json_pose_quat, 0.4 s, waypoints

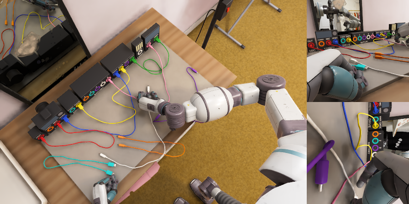R 671 -174 32, 56 -53 -64, 70 71 3, 14, tips 21 36 153, 22 87 154, 9 54 92. L 484 238 -6, 14 -55 -82, -94 18 -29, 0, tips 46 -81 125, 29 -55 79, 8 -50 80. Base. Camera 374 84 1095, 22 -22 -95, -70 -71 0
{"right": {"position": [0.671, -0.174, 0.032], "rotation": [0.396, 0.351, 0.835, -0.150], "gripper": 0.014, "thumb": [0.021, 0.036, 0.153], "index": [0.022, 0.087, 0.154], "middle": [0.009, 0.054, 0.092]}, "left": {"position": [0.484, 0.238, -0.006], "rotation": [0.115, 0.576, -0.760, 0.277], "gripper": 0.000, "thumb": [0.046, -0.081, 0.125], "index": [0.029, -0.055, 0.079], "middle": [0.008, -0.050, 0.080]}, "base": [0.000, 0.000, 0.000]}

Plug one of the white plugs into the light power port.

{"right": {"position": [0.683, -0.179, 0.061], "rotation": [0.398, 0.339, 0.840, -0.144], "gripper": 0.013, "thumb": [0.021, 0.034, 0.153], "index": [0.023, 0.082, 0.155], "middle": [0.009, 0.054, 0.093]}, "left": {"position": [0.485, 0.238, -0.017], "rotation": [0.122, 0.576, -0.758, 0.281], "thumb": [0.043, -0.081, 0.126], "middle": [0.008, -0.049, 0.082]}}
